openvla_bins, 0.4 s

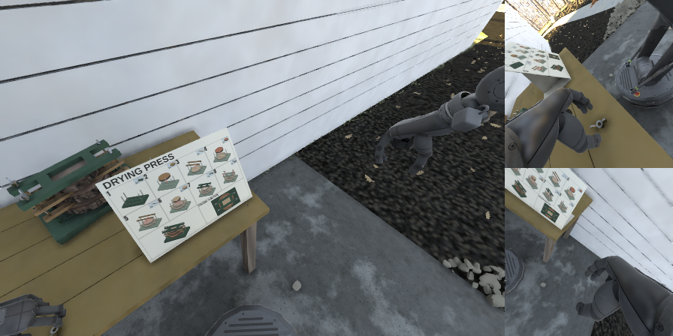R 354 -12 488, 13 79 60, -59 -43 69, 54, tips 15 12 124, 24 81 126, 6 81 126, -10 40 66, -21 39 60. L -520 397 492, -1 68 73, -87 36 -34, 49, tips 15 -14 124, 23 -79 125, 6 -79 125, -10 -40 66, -21 -39 60. Base. Camera 685, 0 -68 -73

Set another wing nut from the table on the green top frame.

128 128 128 128 128 128 143 128 128 128 128 128 128 128 128 128 128 128 128 128 128 128 129 139 142 128 137 138 103 128 124 128 128 132 128 128 132 128 128 128 128 128 128 128 128 128 128
